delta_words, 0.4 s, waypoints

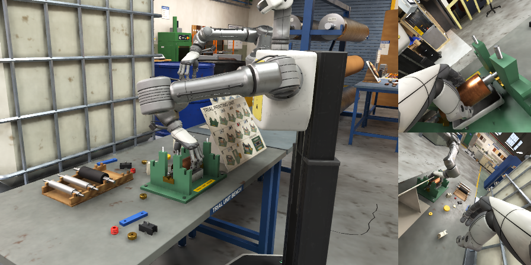R -42 189 1730, 0 100 0, -59 0 -80, 34, tips 14 26 134, 25 76 136, 7 76 136, -11 76 131. L -41 468 1229, 2 100 3, -84 0 55, 47, tips 13 -19 134, 25 -82 135, 7 -82 136, -11 -84 132. Base. Camera 539, 1 26 97, 100 -2 0

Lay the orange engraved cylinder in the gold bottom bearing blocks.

R right 0 tipaway 0 close 1t500500500m500499500 L down 4 away 1 tipaway 0 close 15t498469492i499517496m499510497r500506499 B500500500
